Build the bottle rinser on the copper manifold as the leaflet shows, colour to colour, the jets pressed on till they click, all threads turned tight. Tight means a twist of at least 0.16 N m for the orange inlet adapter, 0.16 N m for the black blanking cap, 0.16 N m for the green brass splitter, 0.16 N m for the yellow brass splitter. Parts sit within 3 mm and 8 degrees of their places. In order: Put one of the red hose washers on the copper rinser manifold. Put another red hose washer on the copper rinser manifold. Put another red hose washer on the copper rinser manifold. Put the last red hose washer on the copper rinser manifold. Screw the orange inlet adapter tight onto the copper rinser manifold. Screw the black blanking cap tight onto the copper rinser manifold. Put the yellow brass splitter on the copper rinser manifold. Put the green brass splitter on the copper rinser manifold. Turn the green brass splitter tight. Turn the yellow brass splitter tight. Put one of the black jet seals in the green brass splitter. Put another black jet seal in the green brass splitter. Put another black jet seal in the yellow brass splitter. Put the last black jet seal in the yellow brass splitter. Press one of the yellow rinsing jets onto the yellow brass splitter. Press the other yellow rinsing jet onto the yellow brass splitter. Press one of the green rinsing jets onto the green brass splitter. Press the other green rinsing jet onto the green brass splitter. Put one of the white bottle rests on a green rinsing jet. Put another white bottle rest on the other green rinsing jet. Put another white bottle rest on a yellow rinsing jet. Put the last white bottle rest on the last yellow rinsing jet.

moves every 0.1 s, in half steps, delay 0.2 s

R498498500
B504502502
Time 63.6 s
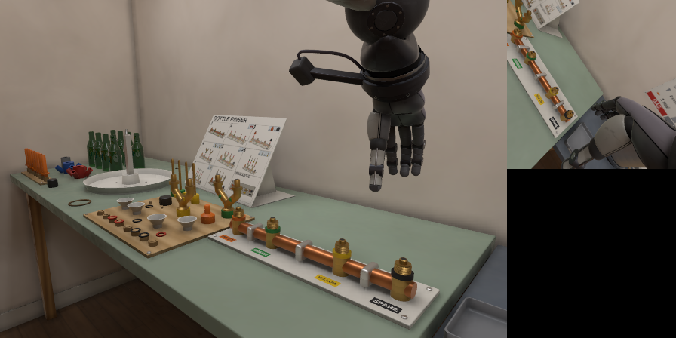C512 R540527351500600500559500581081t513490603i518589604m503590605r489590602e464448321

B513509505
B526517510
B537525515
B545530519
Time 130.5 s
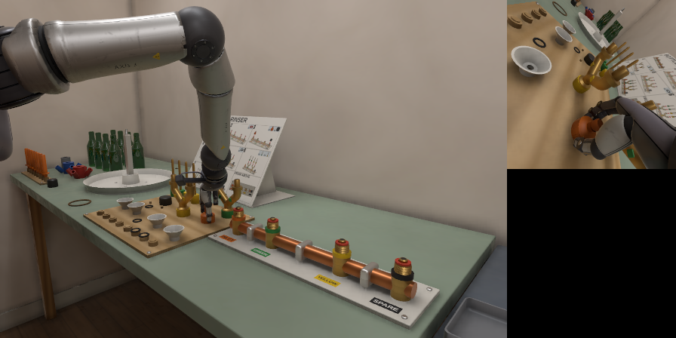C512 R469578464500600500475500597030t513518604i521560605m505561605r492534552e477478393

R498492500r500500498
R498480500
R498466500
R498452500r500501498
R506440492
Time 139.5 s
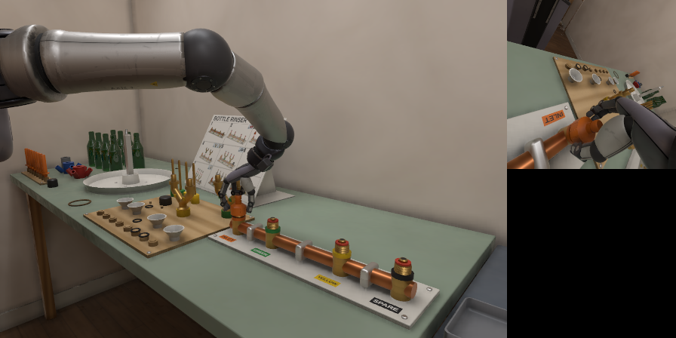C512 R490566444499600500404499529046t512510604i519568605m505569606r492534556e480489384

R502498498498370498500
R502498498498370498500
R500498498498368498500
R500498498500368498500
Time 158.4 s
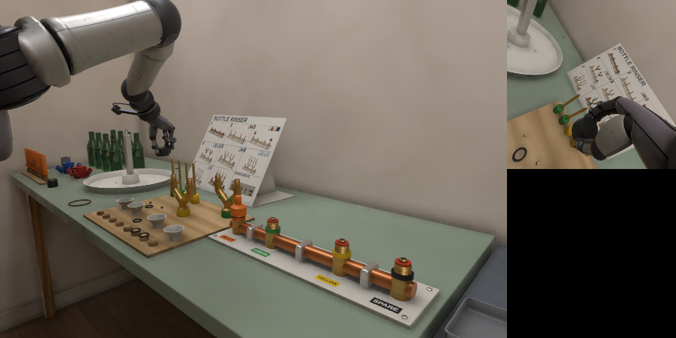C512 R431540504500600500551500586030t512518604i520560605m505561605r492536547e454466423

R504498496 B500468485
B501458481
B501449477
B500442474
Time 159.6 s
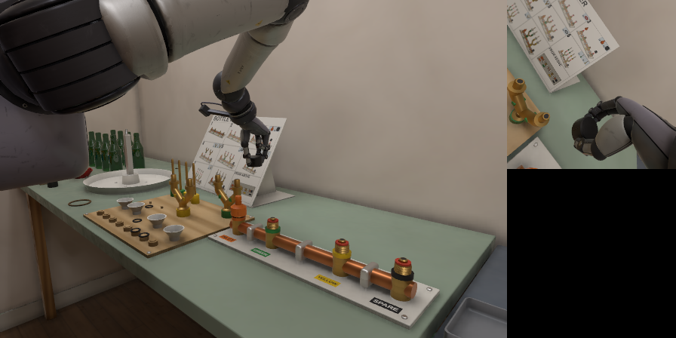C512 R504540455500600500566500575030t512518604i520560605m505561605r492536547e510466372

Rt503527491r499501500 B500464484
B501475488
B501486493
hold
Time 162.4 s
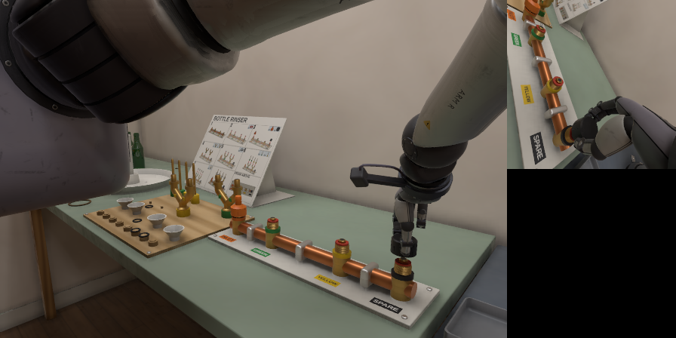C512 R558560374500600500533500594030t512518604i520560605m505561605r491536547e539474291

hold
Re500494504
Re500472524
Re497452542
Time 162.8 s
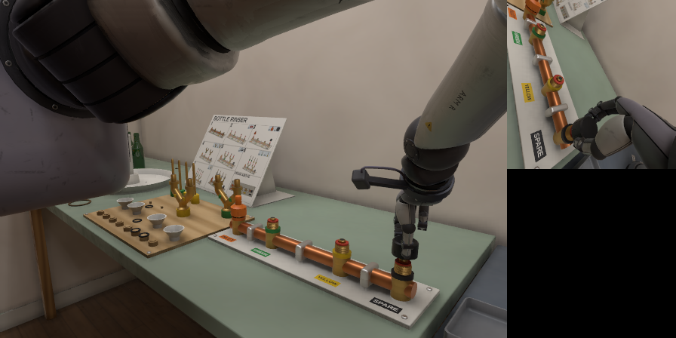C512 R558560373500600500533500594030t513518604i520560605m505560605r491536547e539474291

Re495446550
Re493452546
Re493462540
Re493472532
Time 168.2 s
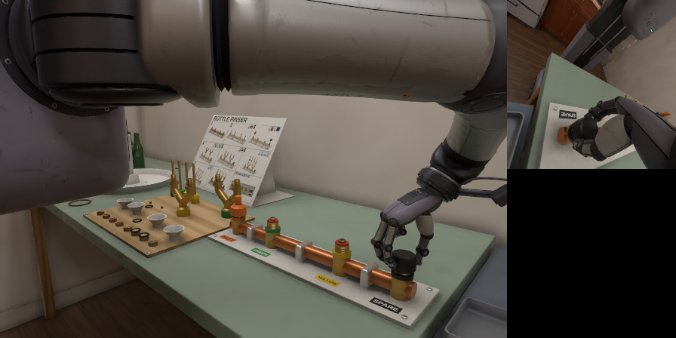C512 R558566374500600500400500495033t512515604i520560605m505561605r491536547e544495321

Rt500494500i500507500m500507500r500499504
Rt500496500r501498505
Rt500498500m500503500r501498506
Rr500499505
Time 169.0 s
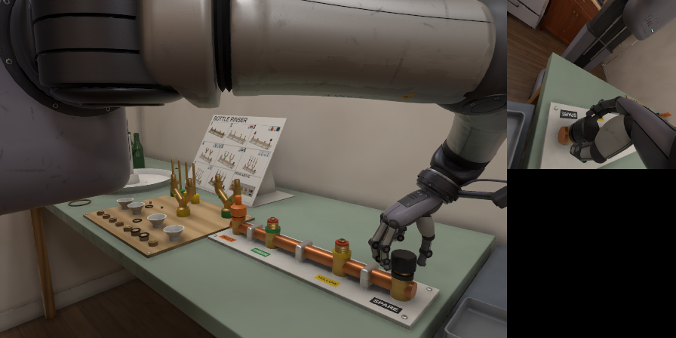C512 R558567374500600500400500493047t512509604i520568605m505569605r491534555e544495321

R498498502500394498500e489500556
R498498502500380498500
R498496500500376498500
R498496500498376500500
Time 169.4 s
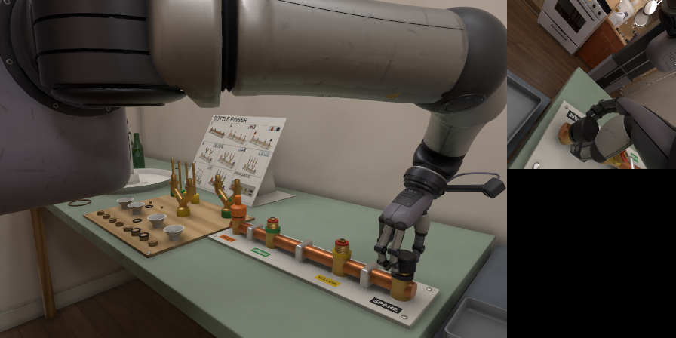C512 R558567374500600501417501444046t512510604i520568605m505569605r491534555e543495329

R498498500498376500500
R496498500500376500500
R494498500500374500500
R494498500500374500500
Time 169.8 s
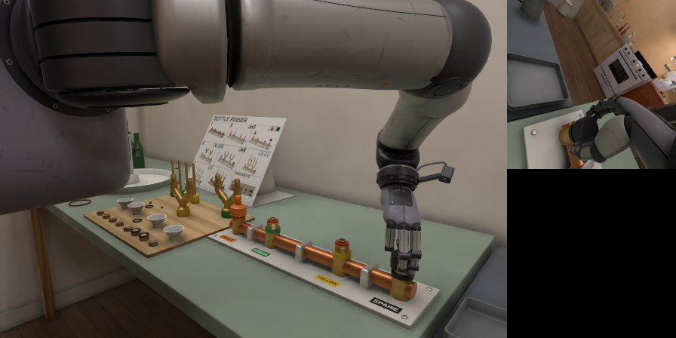C512 R558567374500600500479500402046t512510604i520568605m505569605r491534555e542492334

R494498502500376498500
R494498502500376500500e509474452
R494498502500376500500
R496498500500376500500
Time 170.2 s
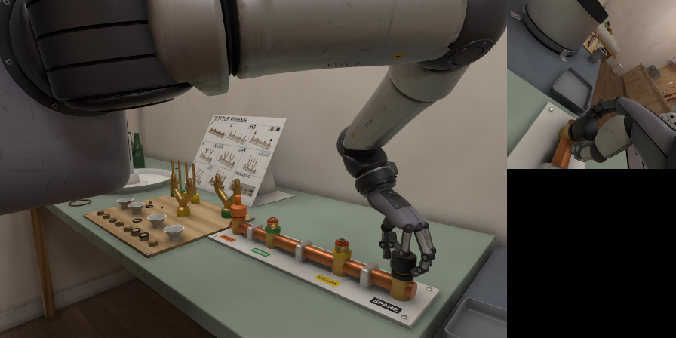C512 R558567374500600501555501416046t512510604i520568605m505568605r491534555e543485330

R496498500502376500500
R496498500502376500500
R498498500500376500500
R500496500500376498500
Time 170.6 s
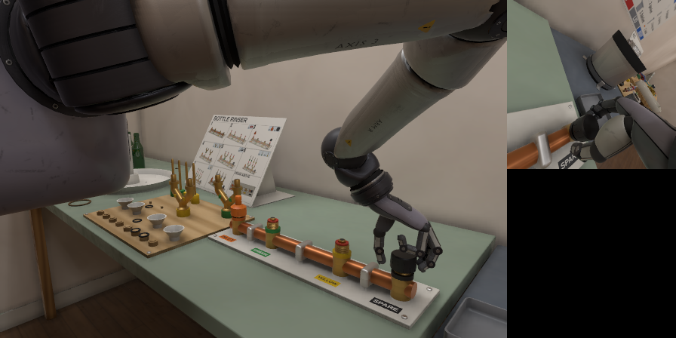C512 R558567374499600500598501479046t512510604i520568605m505568605r491534555e544481319

R502496500500374498500e488498400
R502494500502374500500
R504496500502378500500
R502498502502392500500
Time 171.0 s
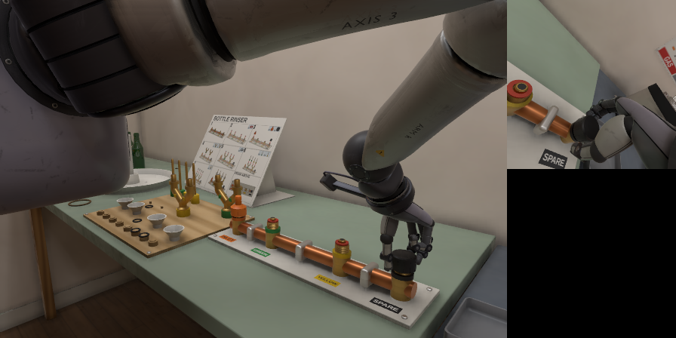C512 R558566374499600499584501554046t512510604i520568605m505568605r491534555e543478302

R502500502502412500500
R502498502502446500500
hold
hold
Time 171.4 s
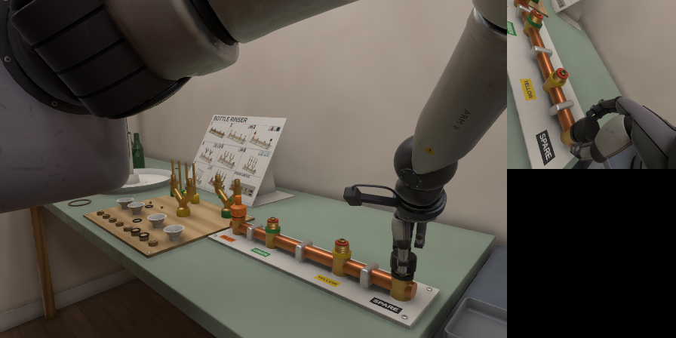C512 R558567374499600499535501594046t512510604i520568605m505568605r491534555e541472299

R500498500500500500500
hold
R498500502t500505500i499495500m500496500
Rm500495500
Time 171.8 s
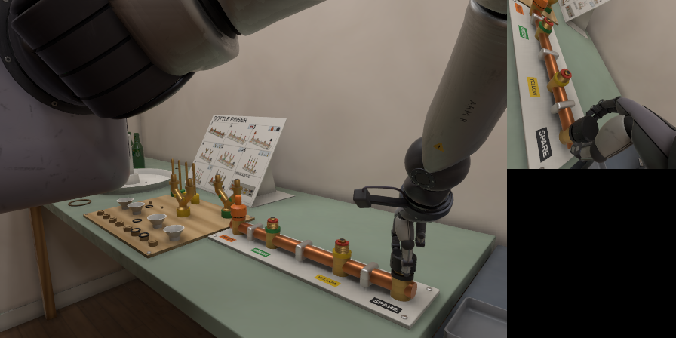C512 R558566374499600500530500595046t512510604i520568605m505568605r491534555e540468302

Rt500505500i500495500m500495500
Rt500504500i500496500m500495500
Rt500504500i500496500m500495500
Rt500504500i500496500m500495500
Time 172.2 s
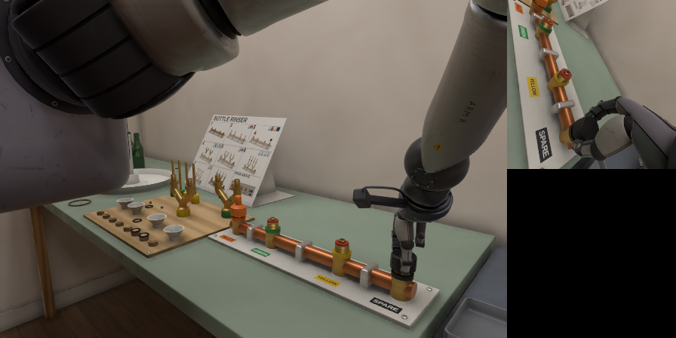C512 R558567374499600500530500595036t512515604i520563605m505563605r491534555e540468302

Rt501505499i500499500m500497499
Rt501516497i499494499m500493497r500500498
Rt502526492i499489497m499488495
R498498500t503527491i499487497m499487495r500500498
R498498500500504500500t503528491i499486497m500485495r500500498
R500496500500520500500m500485495r500500498
R502494500500544500500r500500498
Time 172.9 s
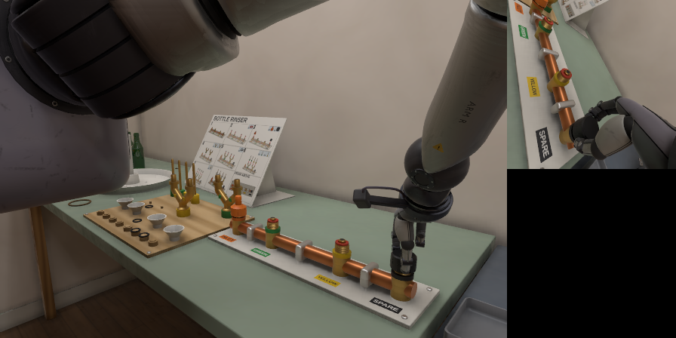C512 R558567374499600500530500595030t512518604i520561605m505561605r491534553e540468302

R500494500498574500500t504527491r500500498
R500494500498600498500
R498496500500616498500r500501498
R496496500500624498500
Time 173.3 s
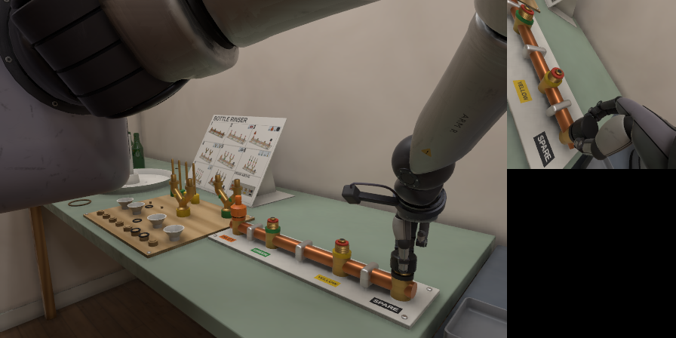C512 R558566374499600499551501586030t512518604i521561605m505561605r491534551e541475296

R494498500500626498500e515510586
R492498500500626498500i497486496r500501498
R492498500500626498500
R492498500498626500500
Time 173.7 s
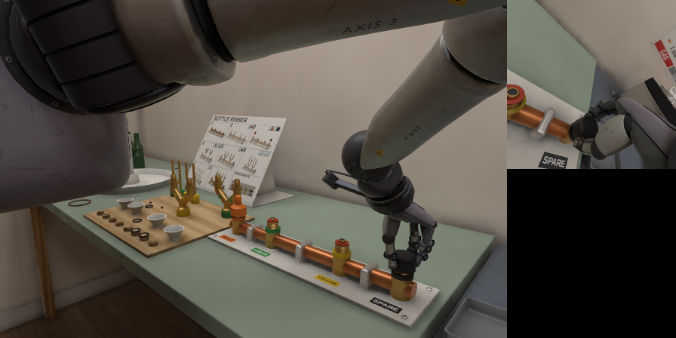C512 R558566374499600500596501529030t513518604i521561605m505561605r491535549e544480304

R492498500498626500500
R494498500498626500500e495532572
R494500500500626500500
R494500500500626502500
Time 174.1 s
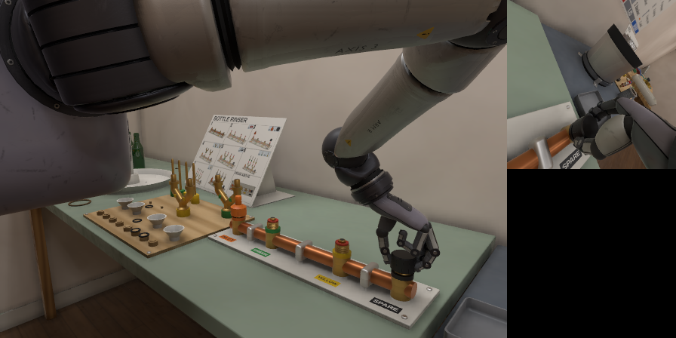C512 R558567374500600501588501453030t513518604i520561605m505561605r491536547e544482321

R496500500500626502500
R496498500500626502500
R498498498500626502500
R498498498500626500500
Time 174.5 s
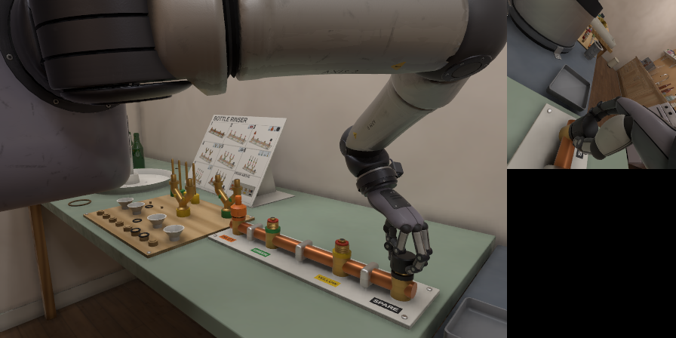C512 R558567374500600501529501404030t514518604i520561605m505560605r491536547e543489331

R498498498500626500500
R498498498500626500500t500528491m500487496
R498498498500626500500
R498498498500624500500
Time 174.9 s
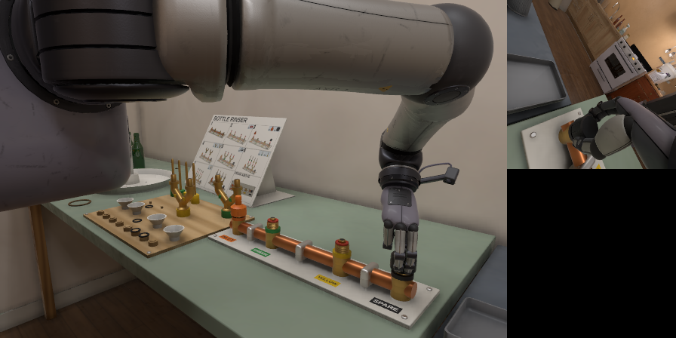C512 R558567374500600500454501411030t514518604i519561605m505560605r491536547e542494333

R496500500500610500500
R496500500500590500500
R496500500500556500500
hold
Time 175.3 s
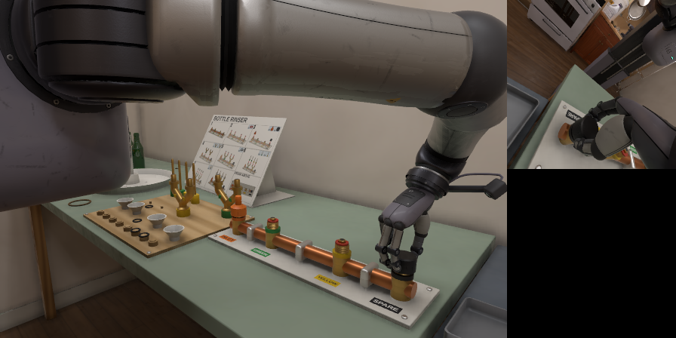C512 R558567374500600500406500467030t511517604i519560605m505560605r491536547e543496326

R496500500502508500500
hold
hold
Rt503522494i499491498m499490497
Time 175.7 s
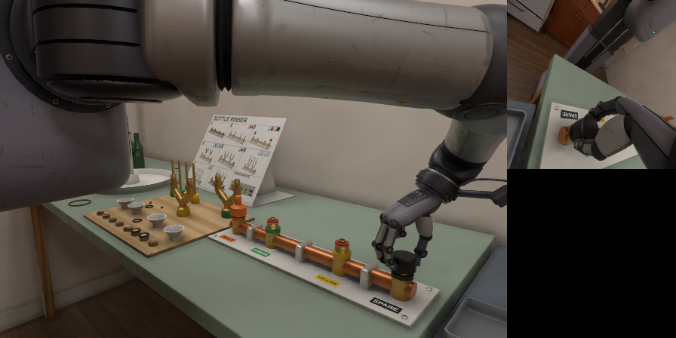C512 R558567374500600499400500492030t511517604i519560605m506560605r491536547e544497322

Rt501508499i500497500m500497499
Rt500499500i500501500m500501500
Rt500498500i500502500m501502500
Rt500498500i500504500m500504500
Rt500497500i500505500m500505500
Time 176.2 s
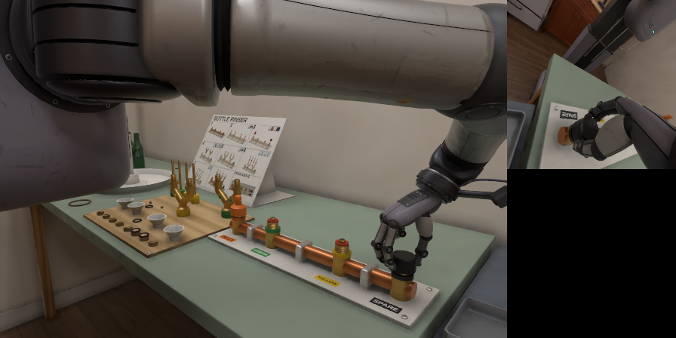C512 R558567374500600500400500492034t511514605i520560605m505561606r491536547e544497321

Rt501494500i500507500m500507500r500499504
Rt501495500i500505500r500498505
Rt501498500r500498506
Rr500499504
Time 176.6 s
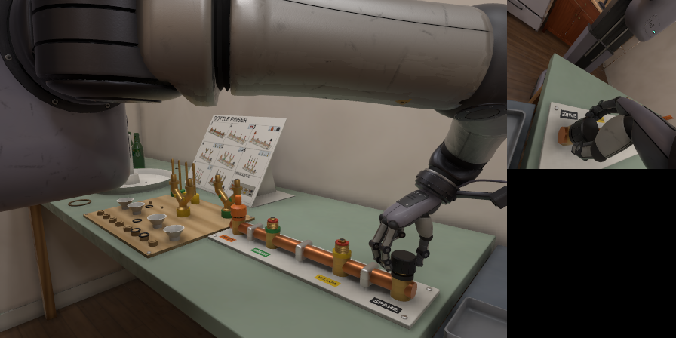C512 R558567374500600500400500492044t511510605i520567605m506567606r491535549e544497321

R500498500500496500500t501501500r500500503
R500498500500476500500
R498498500500450500500
R498496502500418498500r500500501
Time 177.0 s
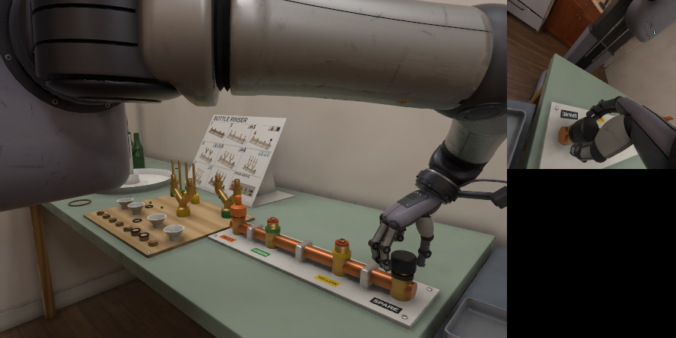C512 R558567374500600500401500490047t512509605i520568605m506569606r491534554e544497321

R498496502500394498500
R498496500500380498500
R498498500500376500500
R498498500500376500500e496482516
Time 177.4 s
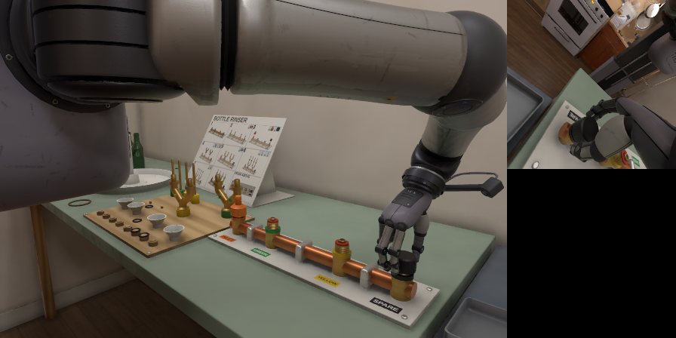C512 R558567374500600501419501442047t512509605i520568605m506569606r491534555e543496329

R496498500498374500500
R496498502500374498500
R496498502500374498500
R496498500500376500500
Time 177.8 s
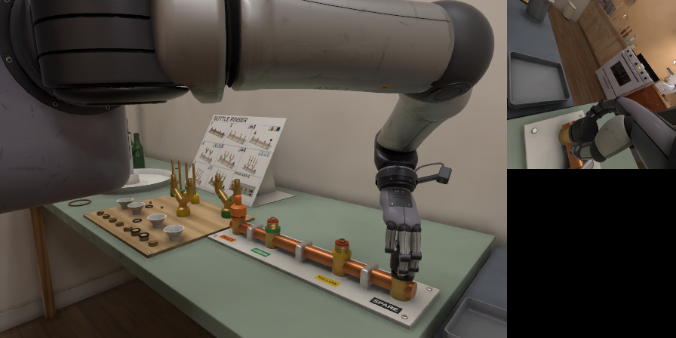C512 R558567374500600501483501401047t512509605i520568605m506569606r491534555e542493333

R494498500500376500500
R494498500500376500500e509472448
R494498502500376500500
R494496500500376498500
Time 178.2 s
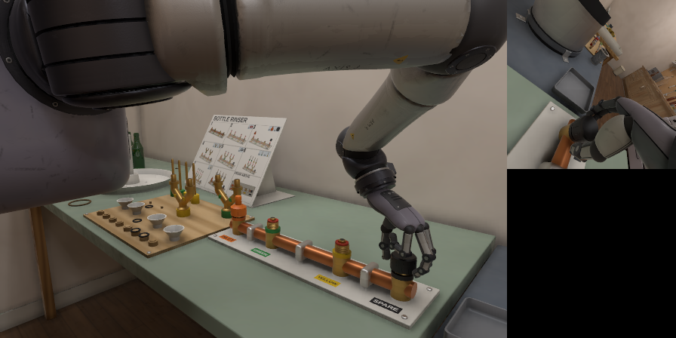C512 R558567374500600501558501418047t512509605i520568605m506569606r491534555e543487329

R496496500500376498500
R496498500500376500500
R498498500500376500500e496490400
R500496500500374500500
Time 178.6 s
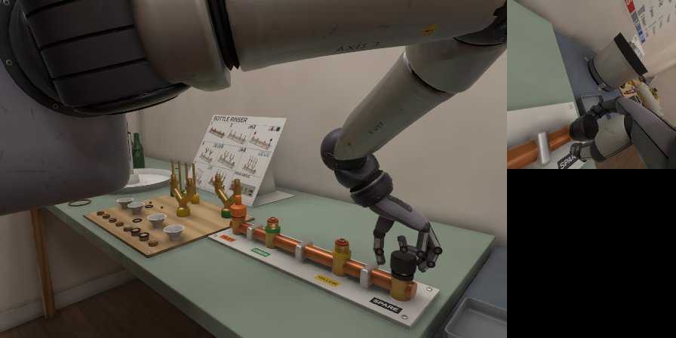C512 R558567374500600500598500482047t512509605i520568605m506569606r491534555e544482317

R502496500502374500500
R504494500502374500500
R504496500502378500500e485472458
R502498502502394500500
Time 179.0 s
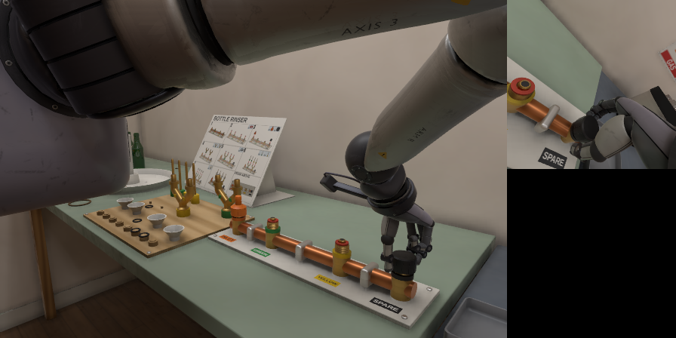C512 R558567374499600499582501557047t512509605i520568605m506569606r491534555e543480300

R502500502502414498500
R502498502502448498500
hold
R500498500500494500500
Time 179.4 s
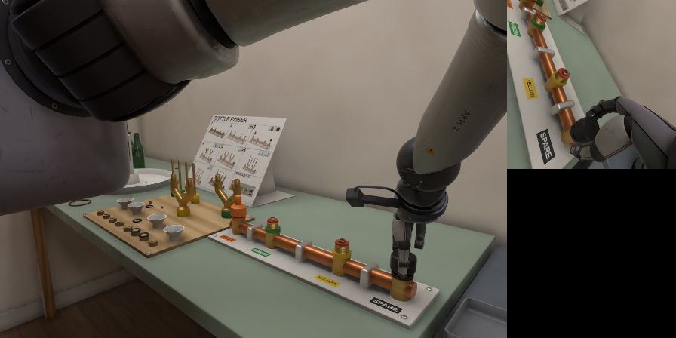C512 R558567374500600500533501595047t512509605i520568605m506569606r491534555e541472298

hold
hold
Rt500504500i500496500m500495500
Rt500505500i500495500
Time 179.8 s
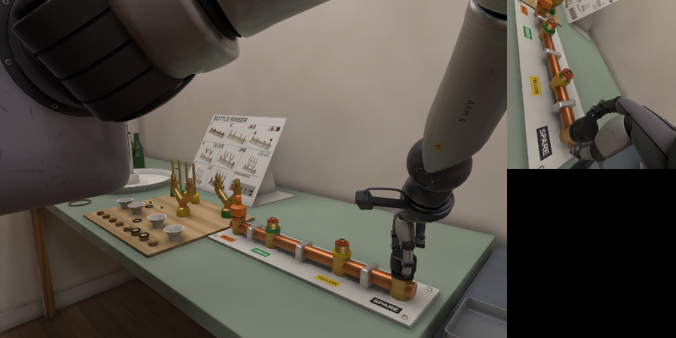C512 R558567374500600500527500596047t512509605i520568605m506569606r491534555e540468303

Rt500505500i500495500m500494500
Rt500505500i500495500m500494500
Rt500504500i500495500m500494500
Rt500504500i500501500m500500499
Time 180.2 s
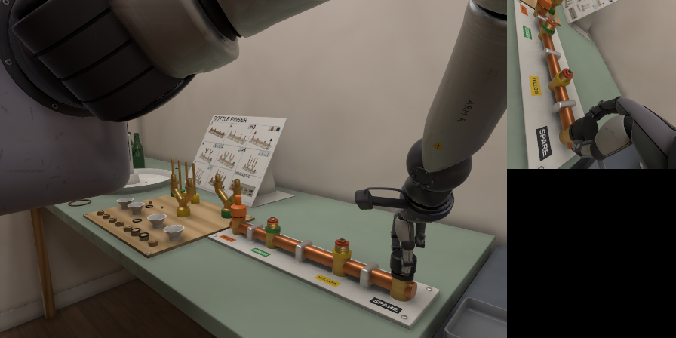C512 R558567374500600500527500596037t512514605i520564605m506564606r491534555e540468303

Rt500501500i500499500m500498499
Rt501511498i499495499m499493498r500500499
Rt502521494i499488497m499487496r500500497
Rt503527491i499485497m499484495
R498498500500502500500i499486497
R500496500500518500500t503527491i498485497m500484495r500500498
R502494500500540500500i498485496r500500498
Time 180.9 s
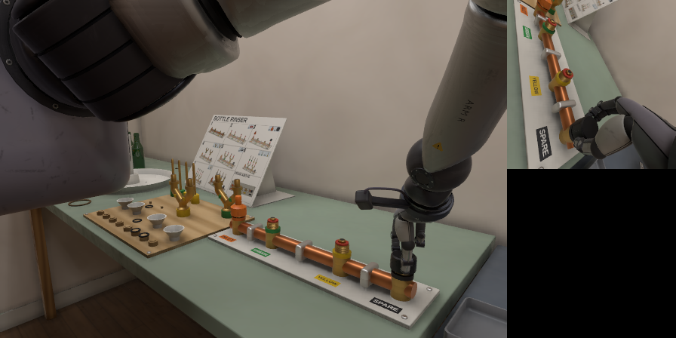C512 R558567374500600500527500596030t513518604i520561605m505561605r491534553e540468303

R502494500500570500500r500500498
R502494500500594500500r500500498
R498496500500614500500
R496498500500624498500r500501498
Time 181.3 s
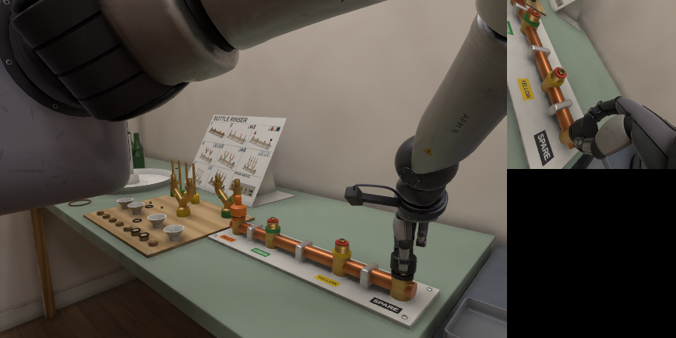C512 R558567374499600499547501588030t513518604i521560605m505560606r491534551e541476295

R494498500500626498500
R492498500500628498500e514512596
R492500500500628500500t502528490r500501498e508514600
R492500500498628500500e502516600
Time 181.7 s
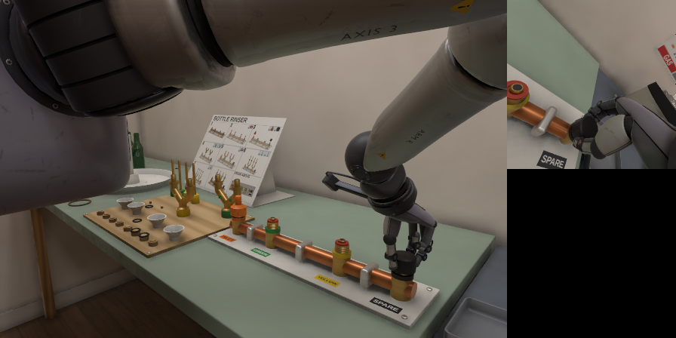C512 R558567374499600500594501535030t513518605i521560605m505560606r491535549e543481302

R492500500498626500500e497518594
R492500500498626500500e495528578
R494500500498628502500
R494500500500628502500
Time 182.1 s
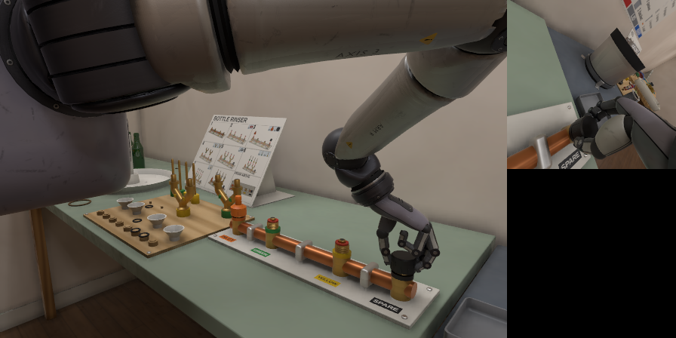C512 R558567374500600501591500458029t513518604i521561605m505560606r491536547e544484319

R494500500500628502500
R496500498500626500500
R496500498500628502500
R498500498500628502500
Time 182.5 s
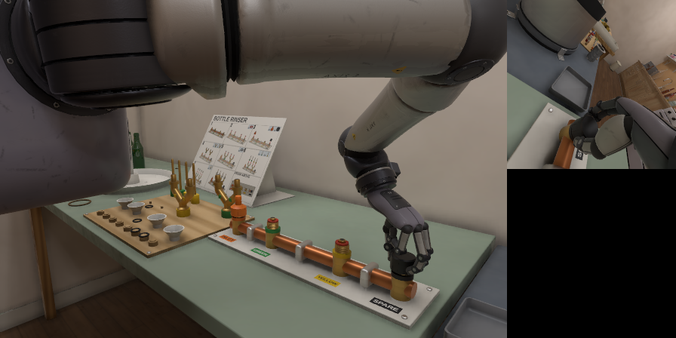C512 R558567374500600501534501406030t513518604i521561605m505560606r491536547e543489330

R498500500500628502500
R498498500500626500500
R498498500500628500500
R498500500500626500500
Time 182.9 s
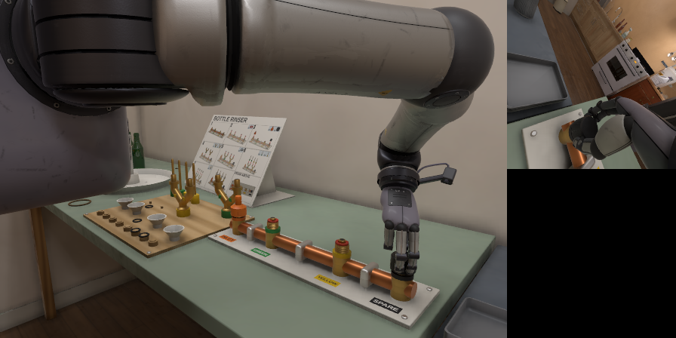C512 R558567374500600500457500410030t513518604i521560605m505560606r491536547e542495333

R496500500500612500500
R496500500500592500500
R496500502502558500500t510528491i497488497m499486495
Rt513528491i497489497
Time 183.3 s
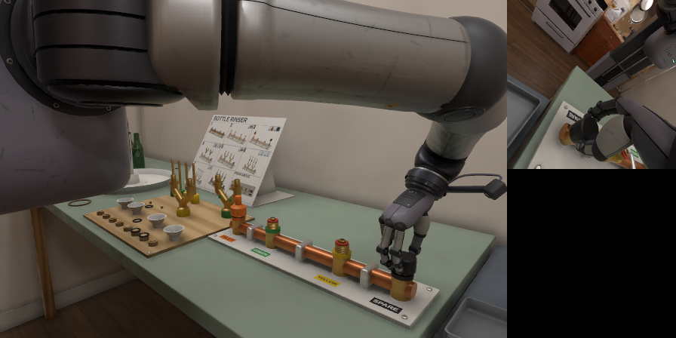C512 R558567373500600500407500464029t506518604i521558605m506560606r491536547e543497327

Rt515529491
hold
Rt517529491
Rt513522494i498492498m499489496
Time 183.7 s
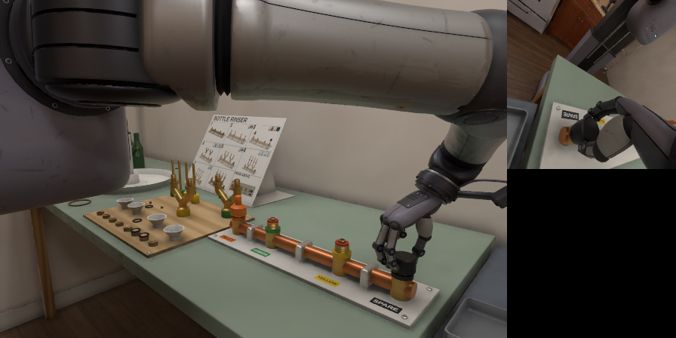C512 R558567373500600500401500488029t504518603i521558605m506560606r491536547e544498322

Rt504508499i499497499m500496499
Rt499499500i500501500m500501500
Rt499498500i500502500m500502500
Rt500497500i500503500m500504500
Rt500497500i500504500m500504500
Rt504492500i499509500m500507500r500499504
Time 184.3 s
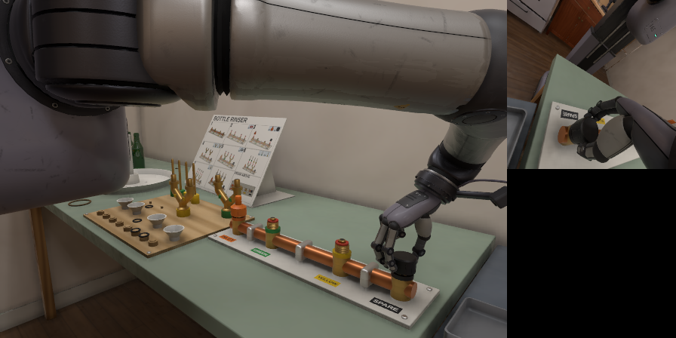C512 R558567374500600500401500488034t504515604i521560605m506562606r491536547e544498322

R498498500t506495501i499507501m499505500r500498505
Rt507497501r500498507
hold
Rt503501500r500500503
Rr500500502
